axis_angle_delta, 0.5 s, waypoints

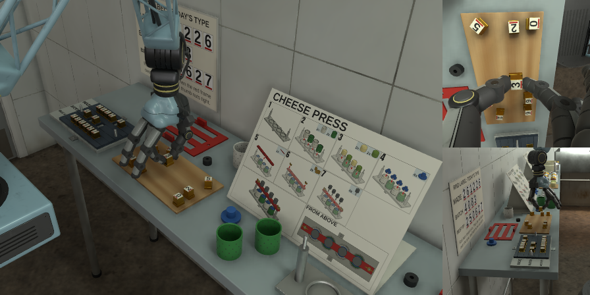R 529 13 96, -5 0 -100, -99 13 5, 12, tips 0 -19 175, 30 107 170, 0 17 178, -30 108 169. Camera -25 -728 735, 59 58 -56, 71 -71 1

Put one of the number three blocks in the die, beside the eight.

position: 0.9 13.5 3.6; rotation: 0.39 0.91 0.11 0.2; gripper: 0.0; thumb: 0.0 1.9 -0.8; index: 0.0 -1.0 0.5; middle: 0.0 -2.9 -1.4; ring: 0.0 -1.2 0.6
